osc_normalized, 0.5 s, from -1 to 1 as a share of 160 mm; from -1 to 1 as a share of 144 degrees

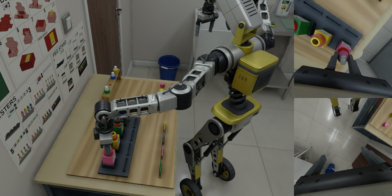R 389 -110 295, 0 0 -100, 0 100 0, 110. L 33 766 129, 0 1 -100, -91 41 0, 31. Base. Camera -541 986 899, 62 -45 -64, -57 -82 2

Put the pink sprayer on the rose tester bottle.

[0.000, 0.000, 0.000, 0.000, 0.000, 0.000, -1.00, 0.000, -0.001, -0.002, -0.001, 0.004, -0.427, 0.61, 0.000, 0.000, 0.000]
